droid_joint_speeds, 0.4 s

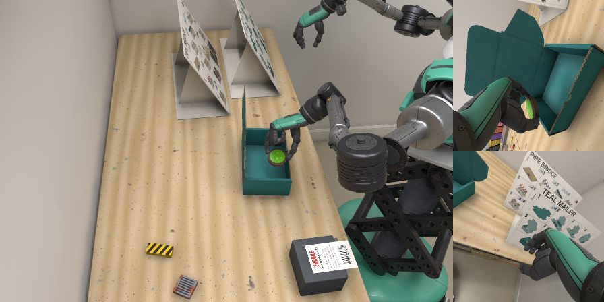R joints 59 36 -41 108 54 -92 21, 514 -112 211, -10 -6 -99, 88 46 -11, 28, tips 15 25 124, 21 68 125, 4 68 125, -13 69 122, -28 71 110. L joints 108 76 -122 139 34 -94 72, 380 335 128, -11 48 -87, -97 -23 -1, 33, tips 14 -13 124, 15 -76 126, 6 -45 63, -10 -43 55, -22 -42 51. Torso joints 271. Base. Camera 63 1103 1001, 37 -57 -73, -83 -56 2

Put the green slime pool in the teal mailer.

[0.00, 0.00, 0.00, -0.01, 0.00, 0.00, 0.00, 0.71, 0.000, 0.000, 0.000, 0.000, 0.000, 0.000, 0.000, 0.000, 0.000, 0.000, 0.000, 0.000, 0.000, 0.000, 0.000, -0.16, -0.06, -0.06, -0.20, -0.15, 0.19, 0.06, 0.82, 0.000, 0.000, 0.000, 0.000, 0.000, 0.000, 0.000, 0.000, 0.000, 0.000, 0.000, 0.000, 0.000, 0.000, 0.000, 0.000, 0.000, 0.000, 0.000]
